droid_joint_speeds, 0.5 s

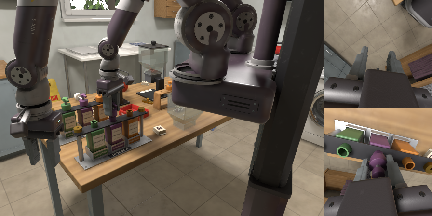R joints -38 46 26 78 0 30 34, 409 83 167, 0 0 -100, 7 -100 0, 35. L joints 35 33 39 90 1 18 -101, 364 399 164, 1 0 -100, -91 -41 -1, 41. Torso joints 883. Base. Camera -103 690 521, 41 -82 -40, -88 -46 3

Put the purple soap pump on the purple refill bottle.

[0.00, 0.05, 0.01, -0.03, 0.00, -0.03, 0.00, 0.68, 0.00, 0.00, 0.00, 0.00, 0.00, 0.00, 0.00, 0.56, 0.000, 0.000, 0.000, 0.000]
